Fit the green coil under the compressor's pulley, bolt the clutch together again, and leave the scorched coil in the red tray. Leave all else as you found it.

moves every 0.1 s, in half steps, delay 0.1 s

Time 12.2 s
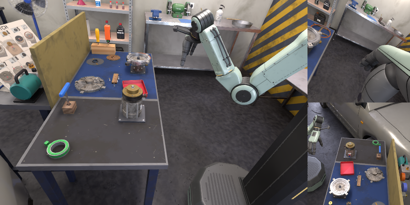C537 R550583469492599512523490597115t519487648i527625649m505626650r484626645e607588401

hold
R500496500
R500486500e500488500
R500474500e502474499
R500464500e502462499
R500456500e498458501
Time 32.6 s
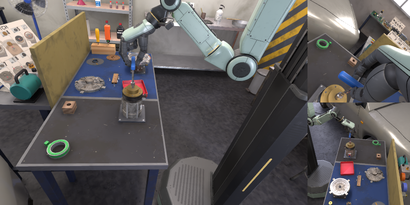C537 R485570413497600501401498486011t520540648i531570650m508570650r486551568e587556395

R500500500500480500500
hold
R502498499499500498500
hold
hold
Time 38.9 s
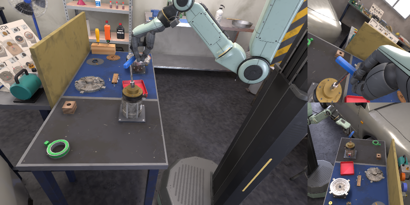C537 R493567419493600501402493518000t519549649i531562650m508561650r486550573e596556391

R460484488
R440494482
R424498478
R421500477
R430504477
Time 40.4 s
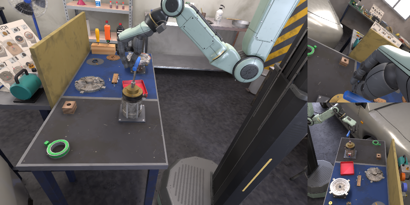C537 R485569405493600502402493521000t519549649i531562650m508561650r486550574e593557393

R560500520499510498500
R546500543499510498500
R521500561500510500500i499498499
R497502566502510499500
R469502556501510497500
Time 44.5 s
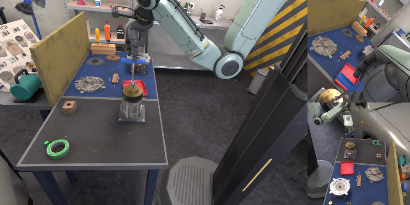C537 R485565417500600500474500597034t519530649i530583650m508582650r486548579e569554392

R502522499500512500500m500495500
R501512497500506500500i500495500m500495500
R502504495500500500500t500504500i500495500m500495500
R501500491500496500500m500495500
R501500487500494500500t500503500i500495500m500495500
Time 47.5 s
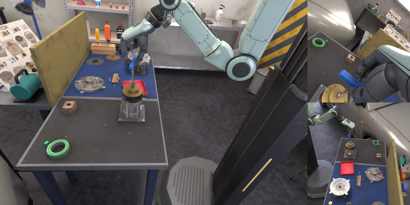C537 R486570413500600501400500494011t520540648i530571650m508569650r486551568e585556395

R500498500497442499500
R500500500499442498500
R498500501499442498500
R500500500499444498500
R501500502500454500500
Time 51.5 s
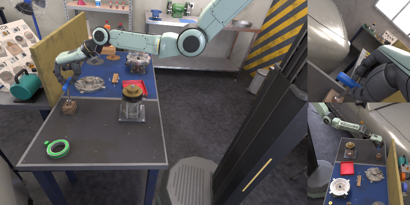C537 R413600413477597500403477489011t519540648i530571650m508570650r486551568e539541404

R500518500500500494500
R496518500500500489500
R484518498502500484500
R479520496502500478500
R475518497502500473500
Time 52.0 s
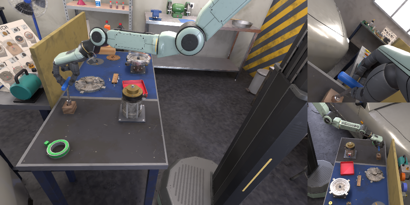C537 R411601413481598501402481491011t518540648i530570650m508571650r486551568e535539404

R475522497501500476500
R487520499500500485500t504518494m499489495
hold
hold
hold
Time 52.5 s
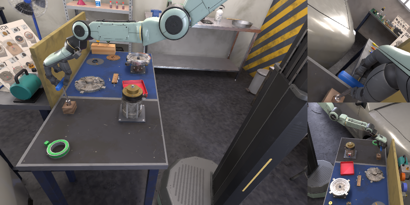C537 R406602412496600502400496491011t518540648i530571650m508570650r486551568e521528405

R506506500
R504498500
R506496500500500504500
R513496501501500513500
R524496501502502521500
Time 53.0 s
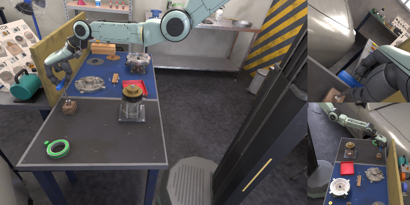C537 R407601412495600502401495491011t519540648i530571650m508570650r486551568e524530404

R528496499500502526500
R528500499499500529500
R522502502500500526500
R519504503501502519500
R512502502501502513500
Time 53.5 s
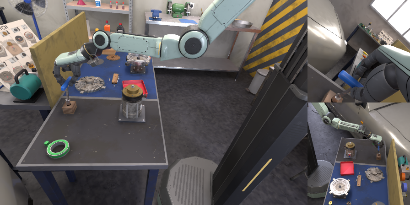C537 R413601412473596503404473492011t519540648i530571650m508570650r486551568e541543402

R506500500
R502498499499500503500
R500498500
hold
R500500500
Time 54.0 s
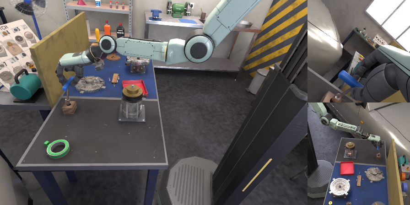C537 R414601412466594503406467493011t519540648i530571650m508570650r486551568e545545402

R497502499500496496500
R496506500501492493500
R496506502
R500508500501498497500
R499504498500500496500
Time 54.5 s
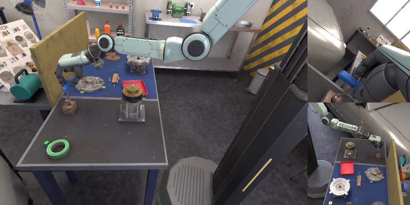C537 R413602413469595502405470489011t519540648i530571650m508570650r486551568e543544403

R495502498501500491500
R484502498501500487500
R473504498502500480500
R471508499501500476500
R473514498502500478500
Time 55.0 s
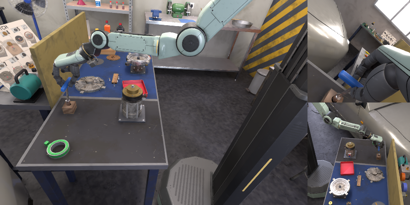C537 R411602412479598503403480489011t519540648i530571650m508570650r486551568e535539403

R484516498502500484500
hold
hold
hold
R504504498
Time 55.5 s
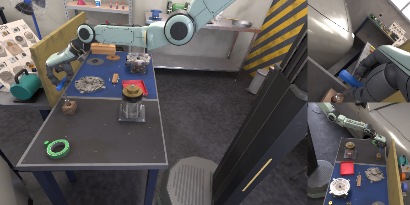C537 R407602412490599504401490489011t519540648i530571650m508570650r486551568e526532404

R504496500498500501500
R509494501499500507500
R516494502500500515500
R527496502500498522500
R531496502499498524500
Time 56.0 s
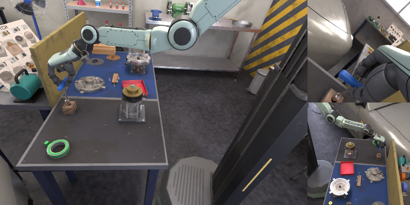C537 R409601412485599504402485489011t520540648i530571650m508570650r486551568e531536404

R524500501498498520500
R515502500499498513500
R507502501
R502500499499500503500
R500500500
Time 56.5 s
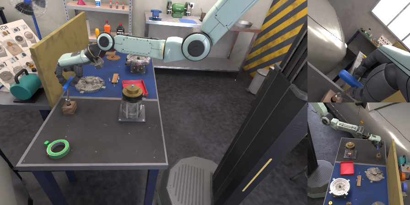C537 R414601412470595503405470487011t520540648i530571650m508569650r486551568e543544403

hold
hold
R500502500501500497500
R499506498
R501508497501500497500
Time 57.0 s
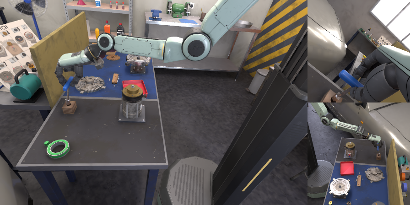C537 R414601412470595503405471487011t520540648i530571650m508569650r486551568e543544403

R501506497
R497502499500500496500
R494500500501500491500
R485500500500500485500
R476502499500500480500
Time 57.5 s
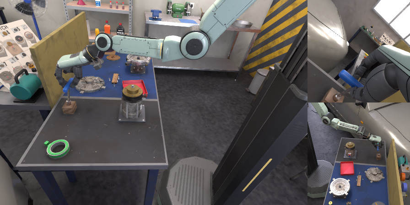C537 R414603412474597503404475487011t520540648i530571650m508569650r486551568e540542403

R471502497502500478500
R473504498502500480500
R485500500501500487500
R496498500
hold
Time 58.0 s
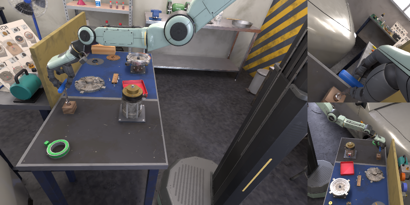C537 R408604412491600504401492487011t520540648i530571650m508569650r486551568e525532404

hold
R500502500500516500500
R497506499500530500500
R499506498502534499500
R500502500502536499500
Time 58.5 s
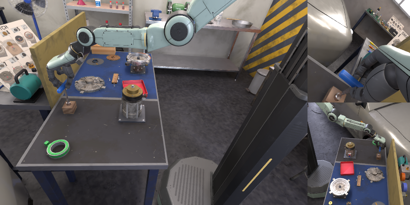C537 R408605412493600505400493498011t520540648i530571650m508569650r486551568e526532402

R502502499500536500500
R500504500501530502500
R499504498503508501500
R500504500502486499500
R501504502500476500500
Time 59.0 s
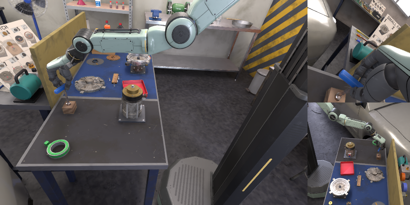C537 R408606412494600507403492523011t520540648i530571650m508569650r486551568e526532398

R501504502498476501500
R500502500500484500500
hold
hold
Rt501518494m500491496
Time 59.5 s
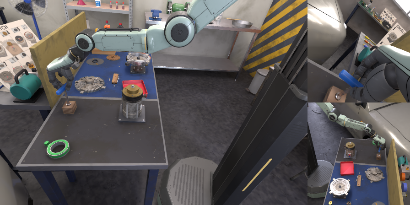C537 R408607412493600507401492507011t520540648i530571650m508569650r486551568e525532401

R501500502498498501500
R501504502498488501500
R501508502500478500500
R500510500500474500500
R500512500500476500500t501514496i499493497m499493497
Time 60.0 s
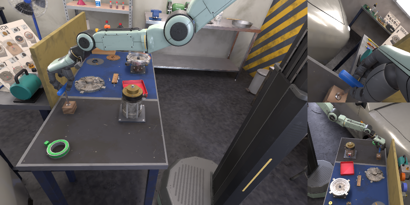C537 R408608412492600506400492496011t520540648i530571650m508570650r486551568e524531403

R500510500500484500500t500505499i500498499m500498499
R500506500t500499500i500501500m500501500
hold
Rt500499500i500501500m500501500
Ri500501500
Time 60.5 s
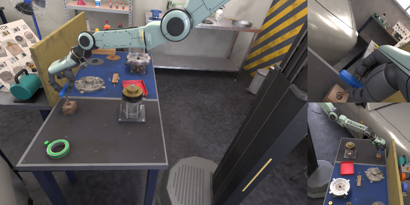C537 R408610412491600505401492486015t520538649i530572650m508571650r486551568e522529405

Rt500497500i500503500m500503500
R502500499t500494500i500506500m500508500r500499503
Rm500507500r500498507
Rt500498500r500497508
Rt500501500r500498508
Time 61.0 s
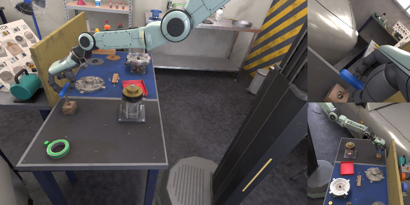C537 R408610412492600505401492486026t519533649i530577650m509578650r486550571e523529405

R500496500
R500482500r500500503
R500466500t500502500i500498500m500498500r500500502
R506456500500506500500t500503500i500499500
R517456499499512498500t501509498i500496499m499496498r500500499
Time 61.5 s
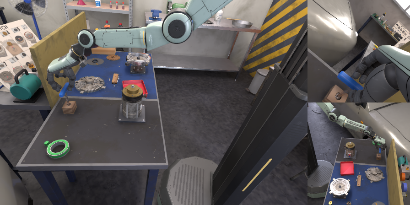C537 R408607412492600505401492486026t519534649i530578650m509579650r486548579e524531404

R535470501499520498500t500502500i500498500m500498500r500501500
R548484501498528501500t500505499i500497499m500497499r500500499
R558494499498534501500t499497501i500500501m500501501r500500501
R559494501497536499500m500500501
R559494501497536499500m500501501
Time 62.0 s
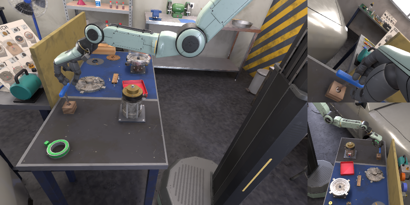C537 R418599412492600505401492508016t520539648i530575649m508575649r486548579e538541400

R556494500499536498500
R556494500499536498500
R556492500499536498500
R559494501499536498500
R559494501497536499500
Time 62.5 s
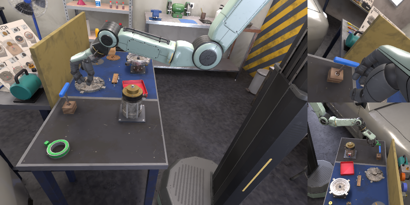C537 R434597412494600505409493541020t519537649i530575650m508576650r486548580e552549396

R559494501497534499500
R556494500499534498500
R556494500498536496500
R556494500498536496500
R556494500499536498500
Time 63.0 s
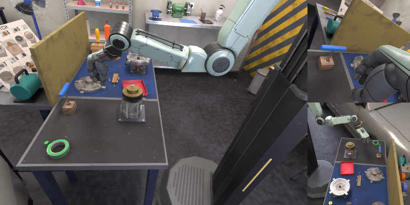C537 R450595412496600504428494569020t519537649i530575650m508576650r486548580e563552393

R559496501497536499500
R559494501497536497500
R559494501498536496500
R556494500499534498500
R556496500499534498500
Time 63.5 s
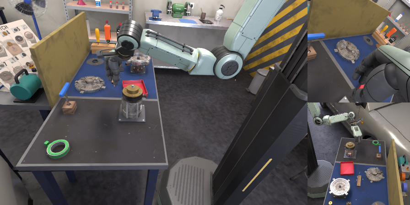C537 R466593413498600503455496589020t519537649i530575650m508576650r486548580e569554391

R556494500497536497500
R556494500497536497500
R553498502498536496500
R544502501498536496500
R526510500497536499500
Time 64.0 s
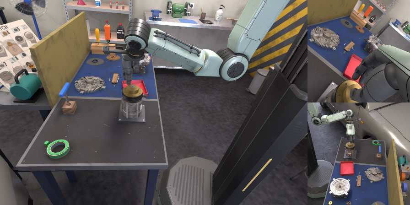C537 R482591413499600502487498599020t519537649i530575650m508576650r486548580e574555391

R511518500497534499500
R503520501498530496500
R498520501499524498500
R498518501499514498500
R502518499
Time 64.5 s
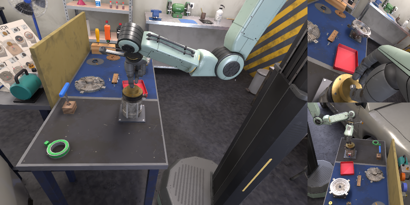C537 R485595413500600501517499599020t519537649i530575650m508576650r486548580e569554391

hold
R500504500
hold
hold
R500500500t500502500i500497500m500497500
Rt500505500i500493500m500494500
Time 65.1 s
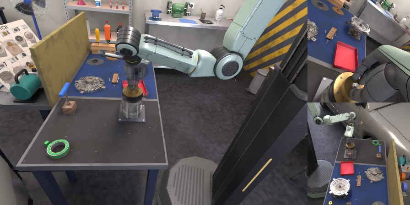C537 R486597413501600500519500598020t519537649i530575650m508576650r486548580e568554391

hold
R500500500498496501500t500505500i500493499m500494499
R500498500498478501500t500505500i500493499m500494499
R501498502501456502500i500494500m500495500
R501500502501434502500t500501500i500497500m499500500
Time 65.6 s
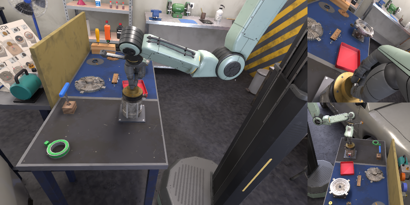C537 R485597413500600500507500600004t519543649i531565650m508567650r486548580e571554391

R502500499500420500500t501505498i500499499m500499499r500500499
R502500499500420500500t501511496i499498498m500497498r500500497
R501500502501426502500t501513495i498495497m500495497r500500496
R501500502501432502500
R501498502499436503500m500495498r500500497
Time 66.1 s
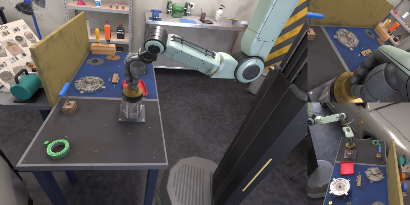C537 R486597413501600500441501580001t521545648i530564649m508566649r486548576e590557393

R499498503499440503500t499510497r500500497
R499498503501442502500i499495498r500500497
R499498503501442502500t500511497r500501497
R499498503499444503500r500501497
R498498501498446501500
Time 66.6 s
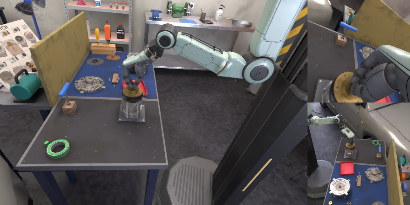C537 R486597413500600500407500536000t521546648i530564649m508565649r486549572e599556392

R496498502500446500500r500501497
R496500502500446500500
R498500501498442501500
R498500501498440501500r500502498
R496500502500438500500
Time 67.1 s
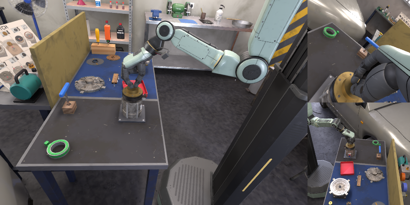C537 R486597413500600500401500483000t522546648i530564649m508565649r486550568e595556392

R496500500500434500500
R497500499499426498500
R497500499499420498500
R497500499497414499500
R497500499499408498500
